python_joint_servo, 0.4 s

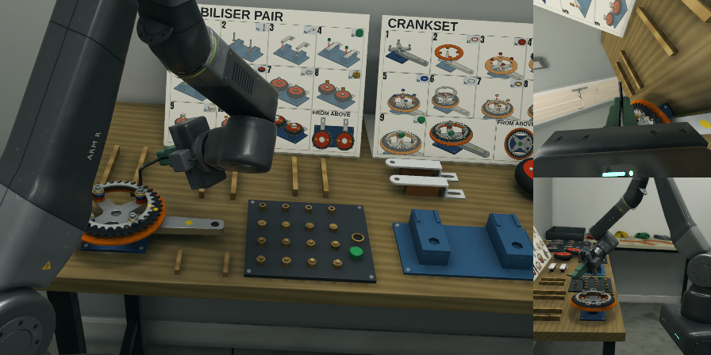R joints 43 42 92 71 66 -38, 509 -184 114, 65 58 -50, -37 -33 -87, 4. Torso joints 478. Base. Camera -441 -231 737, 81 -11 -57, -10 -99 5
arm.servo_j([0.750, 0.729, 1.599, 1.232, 1.158, -0.656])
arm.gripper.move(0.004)
torso.move(0.478)
base.move(0.000, 0.000, 0.000)

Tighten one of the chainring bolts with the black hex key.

arm.servo_j([0.756, 0.754, 1.602, 1.255, 1.160, -0.700])
arm.gripper.move(0.000)
